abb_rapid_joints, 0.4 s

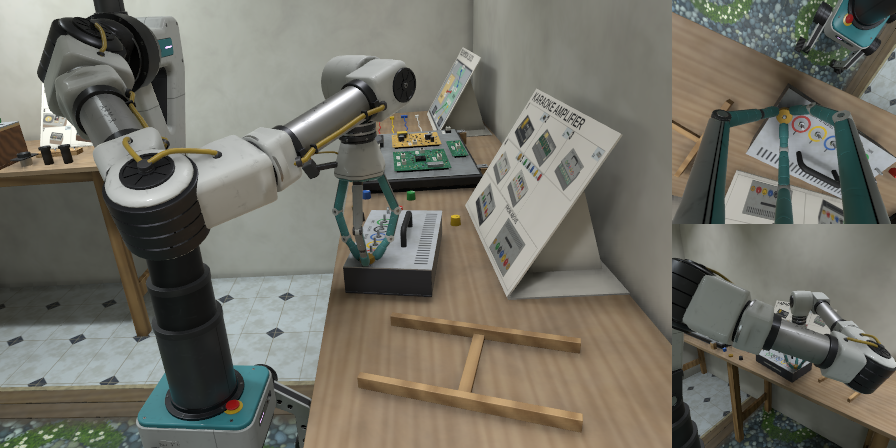R joints 57 50 -54 110 -109 104 144, 458 -195 71, 0 0 -100, 7 100 0, 19, tips 0 -15 198, 14 8 199, -14 8 199. Torso joints 338. Base. Camera 550 -999 471, -16 91 -38, 99 13 -9
MoveAbsJ [57.3,50.3,-53.8,110.3,-108.7,104.1,144.4], vmax, fine, tool0;
g_MoveTo 18.8;
Set_thumb [0.0,-14.9,198.3];
Set_index [14.0,7.5,199.0];
Set_middle [-14.5,8.1,198.5];
Set_torso [337.7];
Set_base [0.0,0.0,0.0];

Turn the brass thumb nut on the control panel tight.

MoveAbsJ [55.8,49.6,-51.7,110.5,-109.6,105.3,164.9], vmax, fine, tool0;
g_MoveTo 4.1;
Set_thumb [0.0,-9.0,196.8];
Set_index [1.0,2.9,194.7];
Set_middle [-2.9,3.4,194.6];
